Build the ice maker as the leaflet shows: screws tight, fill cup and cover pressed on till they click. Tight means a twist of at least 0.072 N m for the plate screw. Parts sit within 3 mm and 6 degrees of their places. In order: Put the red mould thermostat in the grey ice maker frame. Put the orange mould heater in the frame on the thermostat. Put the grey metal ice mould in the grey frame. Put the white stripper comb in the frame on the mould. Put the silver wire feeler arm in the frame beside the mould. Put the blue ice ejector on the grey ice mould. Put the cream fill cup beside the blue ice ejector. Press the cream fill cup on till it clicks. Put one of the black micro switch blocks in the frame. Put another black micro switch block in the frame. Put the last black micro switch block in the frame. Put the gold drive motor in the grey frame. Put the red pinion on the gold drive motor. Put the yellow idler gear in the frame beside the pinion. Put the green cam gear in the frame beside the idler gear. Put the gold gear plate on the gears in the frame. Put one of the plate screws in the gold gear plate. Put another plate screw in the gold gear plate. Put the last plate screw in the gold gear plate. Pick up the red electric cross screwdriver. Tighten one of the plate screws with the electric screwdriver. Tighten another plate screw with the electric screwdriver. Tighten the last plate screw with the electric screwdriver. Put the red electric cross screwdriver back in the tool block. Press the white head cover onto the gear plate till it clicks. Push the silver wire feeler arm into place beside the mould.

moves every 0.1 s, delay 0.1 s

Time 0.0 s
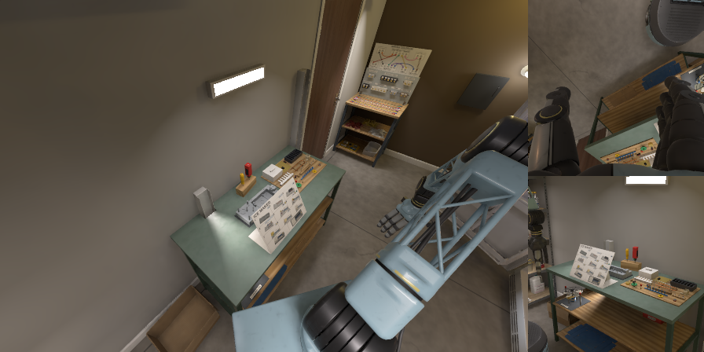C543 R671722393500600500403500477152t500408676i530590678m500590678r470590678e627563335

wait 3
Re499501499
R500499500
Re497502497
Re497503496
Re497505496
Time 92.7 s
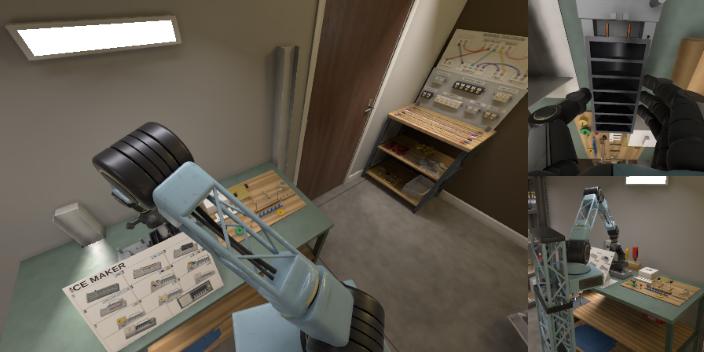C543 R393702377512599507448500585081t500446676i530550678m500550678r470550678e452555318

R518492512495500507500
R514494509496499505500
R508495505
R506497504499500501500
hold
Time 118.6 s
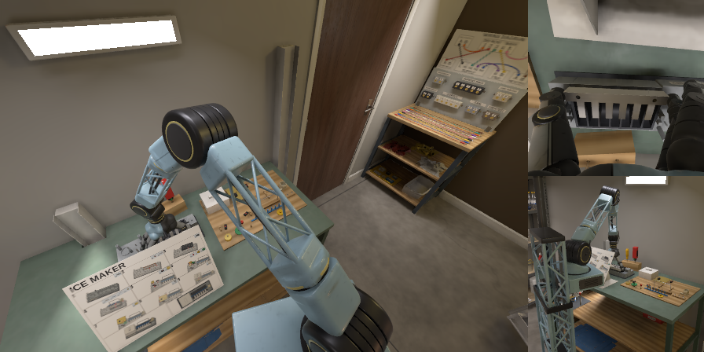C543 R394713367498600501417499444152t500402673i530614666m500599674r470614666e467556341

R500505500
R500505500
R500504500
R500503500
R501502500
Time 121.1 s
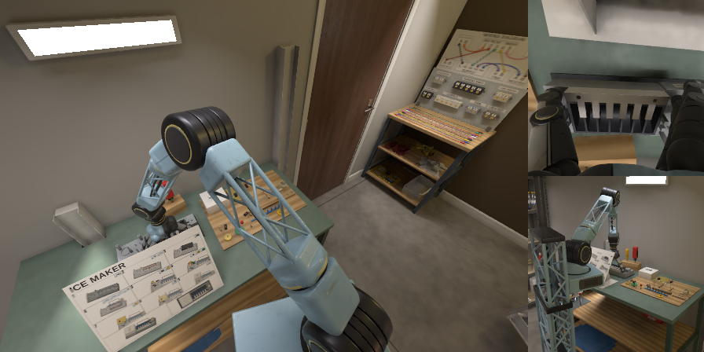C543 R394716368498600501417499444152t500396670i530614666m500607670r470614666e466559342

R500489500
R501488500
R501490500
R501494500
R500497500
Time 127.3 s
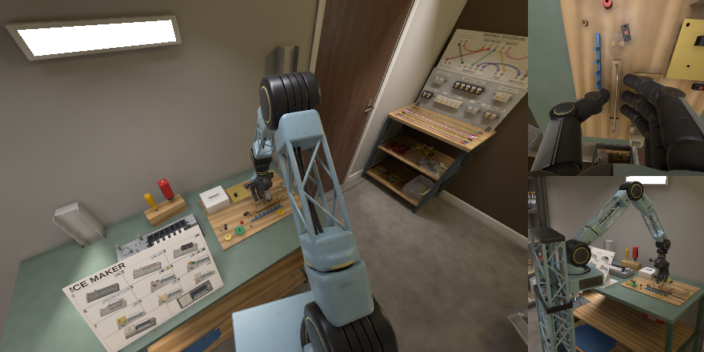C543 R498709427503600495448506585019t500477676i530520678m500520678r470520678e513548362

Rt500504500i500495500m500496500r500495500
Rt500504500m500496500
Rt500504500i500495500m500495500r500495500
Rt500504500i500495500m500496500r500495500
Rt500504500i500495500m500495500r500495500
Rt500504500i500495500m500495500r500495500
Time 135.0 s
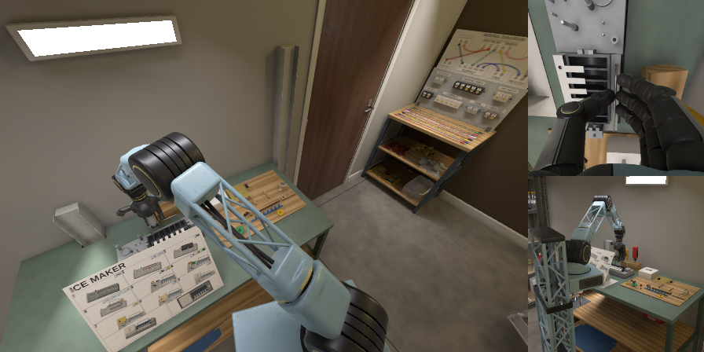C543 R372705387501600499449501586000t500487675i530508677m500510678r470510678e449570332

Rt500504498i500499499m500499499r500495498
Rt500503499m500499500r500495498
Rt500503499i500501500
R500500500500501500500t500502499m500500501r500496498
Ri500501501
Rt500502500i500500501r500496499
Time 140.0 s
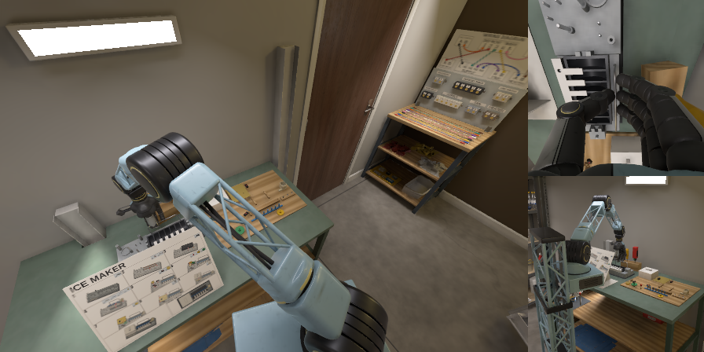C543 R372705387500600499451501587001t500486676i530509678m500510678r470512678e449570331

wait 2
Rt500502500i500499500m500498500r500499500
R500500500t500499500i500499500m500499500r500499500
Ri500501500m500501500r500501500
hold
Rt500499500i500502500m500502500r500502500
Ri500502500m500502500r500502500
Rt500494500i500505500m500505500r500505500
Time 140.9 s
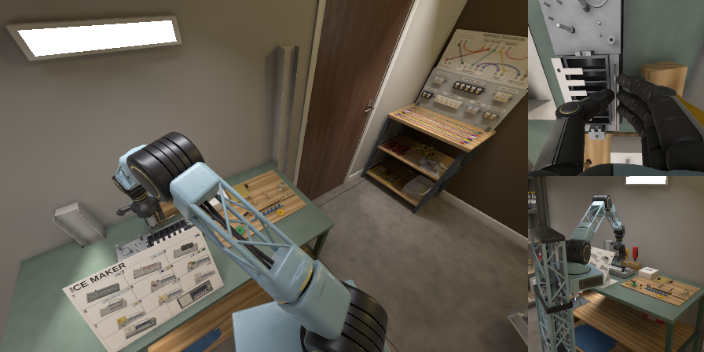C543 R372705387500600499451501587004t500485676i530510678m500512678r470514678e449570331

Rt500492500i500510500m500508500r500507500
Rt500494500
Rm500505500r500503500
hold
Rt500499500
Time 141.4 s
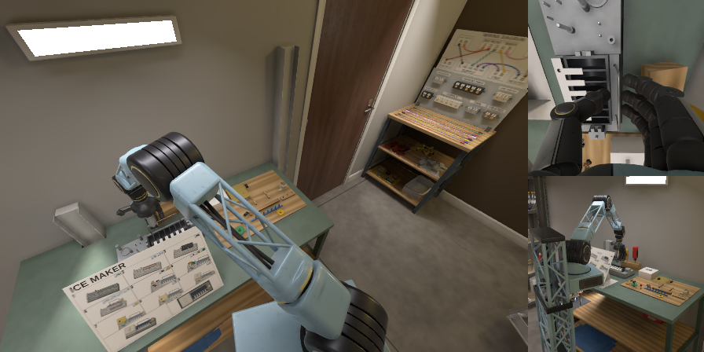C543 R372705387500600499451501587020t500477676i530520678m500520678r470520678e449570331

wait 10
Rt500504500i500496500m500496500r500496500
Rt500505500i500495500m500495500r500495500
Rt500505500i500495500m500495500r500495500
Rt500505500i500494500m500495500r500495500
Rt500505500i500494500m500495500r500495500
Rt500505500i500494500m500495500r500495500
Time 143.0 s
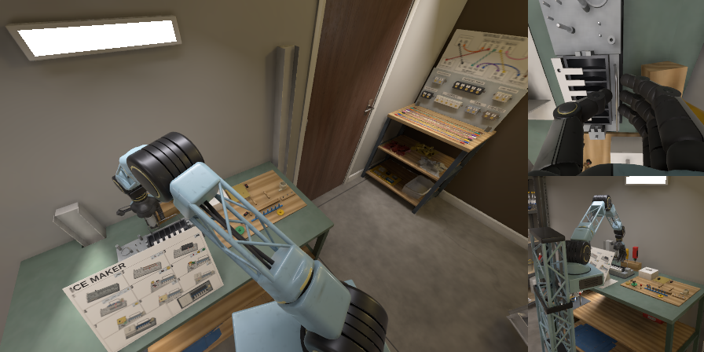C543 R372705387500600499451501587010t500482676i530515678m500515678r470515678e449570331

Rt500505500i500494500m500495500r500495500
Rt500501500m500495500r500499500
Rt500503499i500499499m500499499r500498499
Rt500504498i500499499m500499499r500497499
Ri500500499m500500499
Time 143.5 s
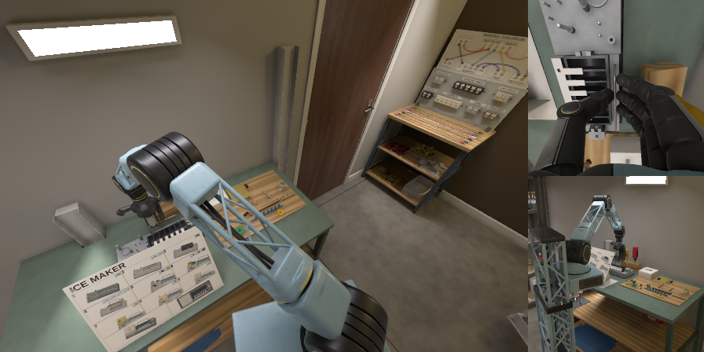C543 R372705387500600499451501587001t500485677i530508679m500510679r470512679e449570331

Rt500506498i500498499m500498499r500496499
Rm500497499
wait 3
R500500500501500500500
hold
hold
R501499500
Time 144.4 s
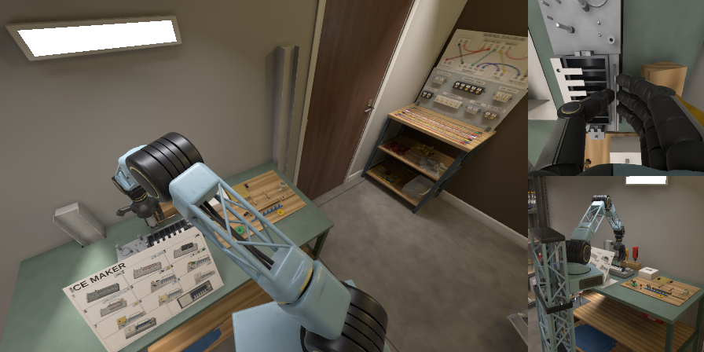C543 R372705387500600500450500587001t500486676i530509678m500510678r470512679e449570331

hold
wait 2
Rt500502499i500499500m500499500r500498499
Rt500499500i500499500m500499500r500499500
Ri500501500m500501500r500501500
Rt500499500r500501500
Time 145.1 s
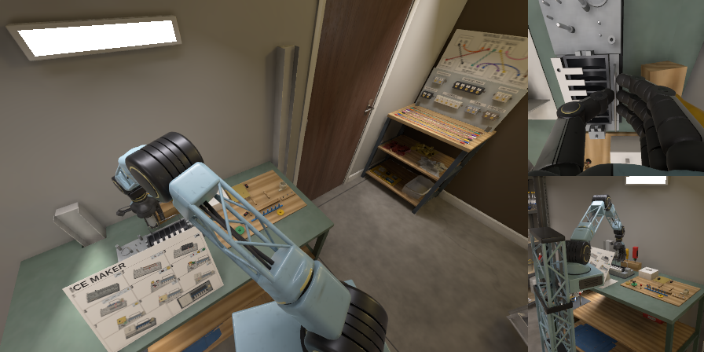C543 R372705387500600500450500587002t500485676i530509678m500511678r470512679e449569331

Ri500502500m500502500r500502500
Rt500499500i500502500m500502500
Rt500495500i500506500m500505500r500505500
Rt500492500i500509500m500508500r500507500
Ri500509500r500507499
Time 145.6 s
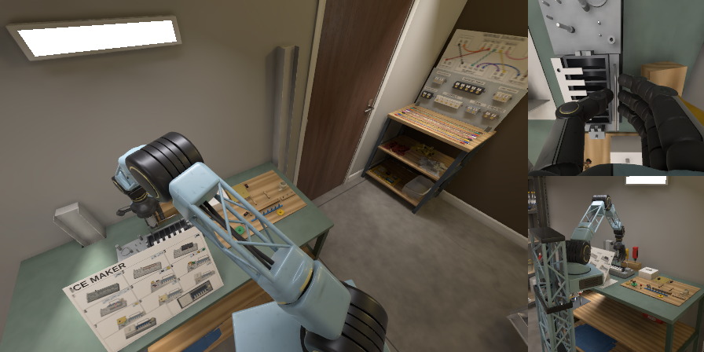C543 R372705387500600500450500587008t500483676i530513678m500514678r470516679e449569331

Rt500496499m500505500r500504499
hold
hold
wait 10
R500493500m500499500
R501484500t500503499i500498499m500497499r500498499
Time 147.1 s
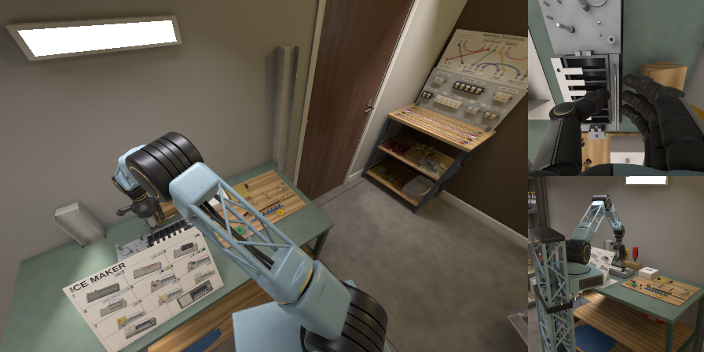C543 R372705387500600500450500587019t500477676i530520678m500520678r470521678e449569331

R507475501t500501500i500498500m500498500r500499500
R516471504t500502500r500499500
R534475508t500507498i500496499m500496499r500496499
R550482512t500500501i500499500m500499500r500499500
R562491514500500500500t500502500i500498500m500498500r500499500
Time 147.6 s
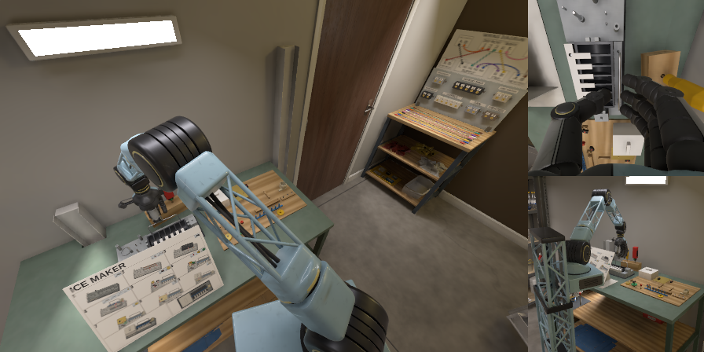C543 R381693389500600500450499587012t500481675i530517678m500517678r470518677e455560330

R567495515501499500500t500498502i500501501m500502501
R569499515501499500500t500499500
R568499516t500499500i500501500m500501500
R568500516501500500500t500499500
R568500516
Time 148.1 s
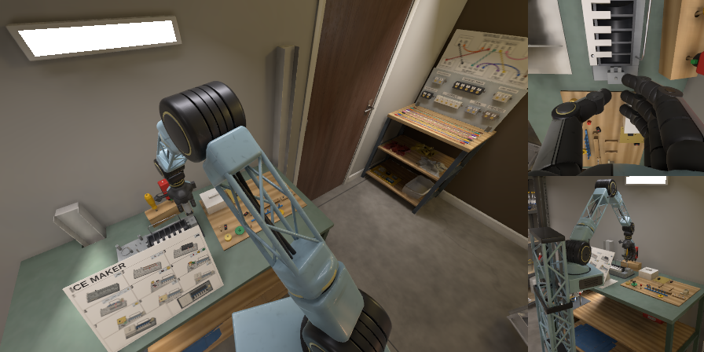C543 R418692397498600502450497586014t500480676i530518678m500518678r470518678e476543334

R568499515501500500500
R568499516501499501500
R569500516
R569501515
R568502515501500500500
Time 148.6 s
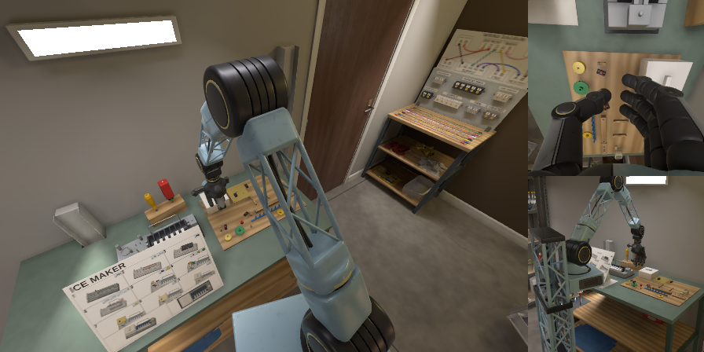C543 R449691405497600504449495586015t500480676i530518678m500518678r470518678e491535338

R567504515
R568506515501500500500
R567510515
R565514515501499500500
R561519514
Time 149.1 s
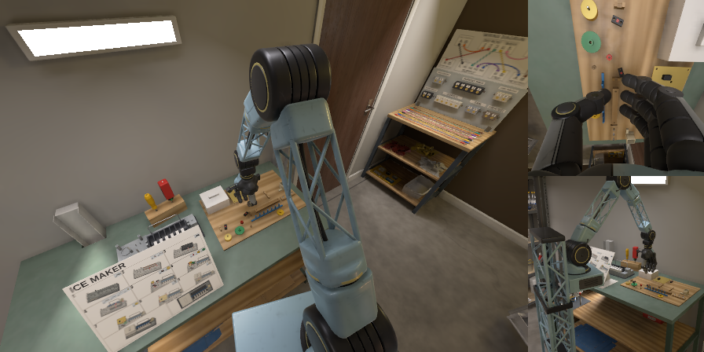C543 R486696413496600506448493585015t500480676i530518678m500518678r470518678e513532346

R552523512501500500500
R541527509
R527528505
R516527503
R507522502
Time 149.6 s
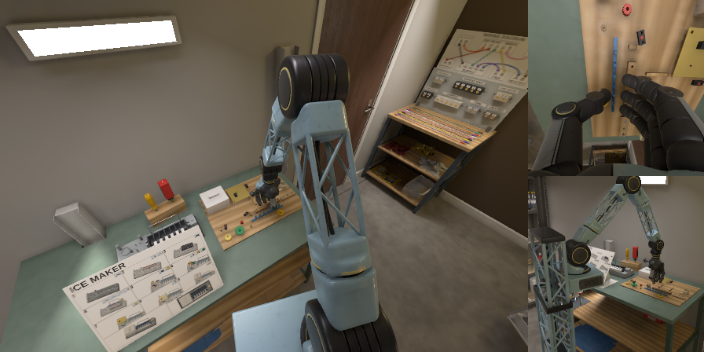C543 R505709417496600506448492585015t500480676i530518678m500518678r470518678e523539356

R502517500
R500510500
R500507499
hold
hold
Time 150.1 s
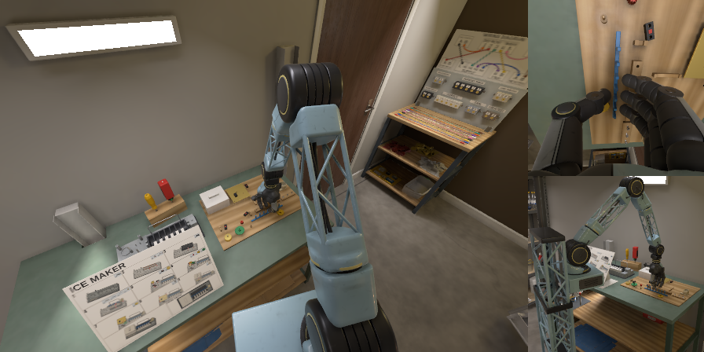C543 R505714417496600506448492585015t500480676i530518678m500518678r470518678e522543360

hold
hold
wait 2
R499506501
R499512501500499501500
R499516501
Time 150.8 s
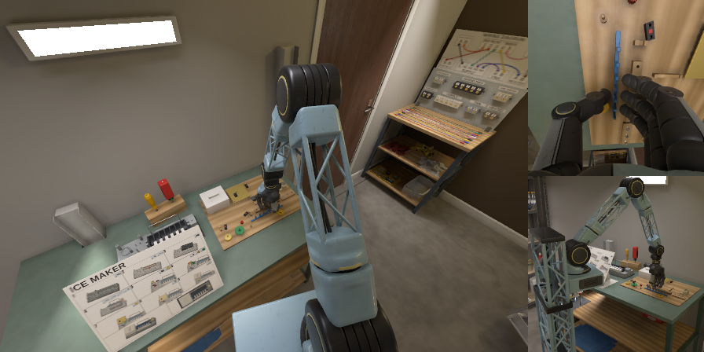C543 R505715417496600507448492585015t500480676i530518678m500518678r470518678e522543361

R500514500
R499510500
R499506500
R500503500
hold
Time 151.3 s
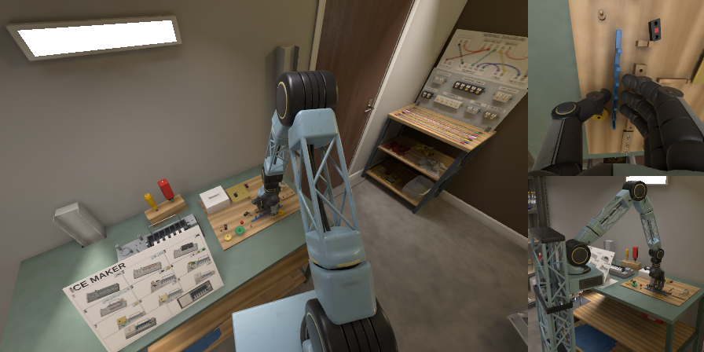C543 R505721417495600506448492585015t500480676i530518678m500518678r470518678e522547364

hold
Rt500501500i500498500m500498500r500499500
Rt500505500i500495500m500495500r500496500
Rm500495500
Rt500505500i500495500m500495500r500496500
Rt500505500i500495500m500495500r500496500
Rt500505500i500495500m500495500r500496500
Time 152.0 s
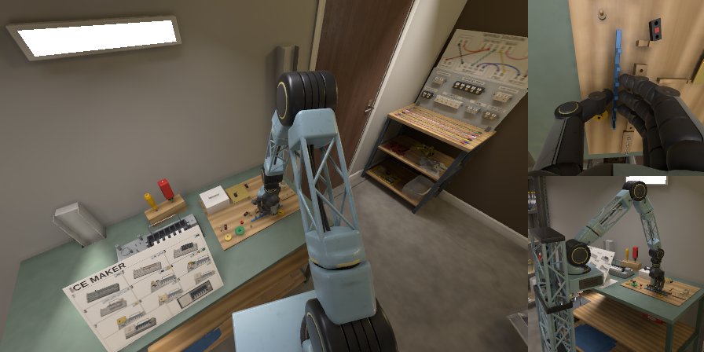C543 R505721417495600506448492585006t500484676i530514678m500513678r470515678e522548364

Rt500499500i500495500m500499500r500496500
Ri500500499r500496500
Rt500505499i500498499m500496499r500499500
Rt500513495i500495498m500493497r500497498
Rt500520492i500491497m500490496r500494497
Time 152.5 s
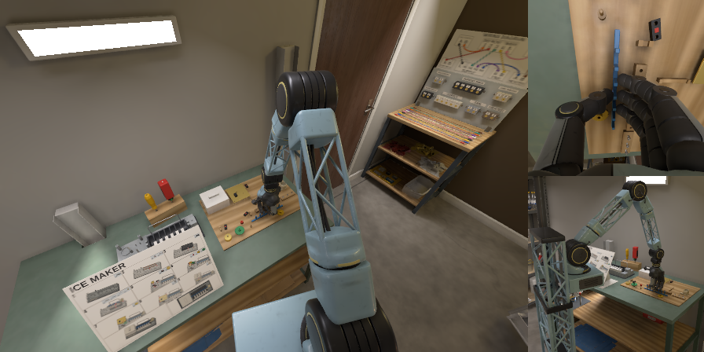C543 R505721417495600506448492585004t500484676i530511678m500511679r470511678e522547364

Rt500520490i500489496m500488495r500492496
Rt500519491r500491496
hold
hold
R500493500
R498484500
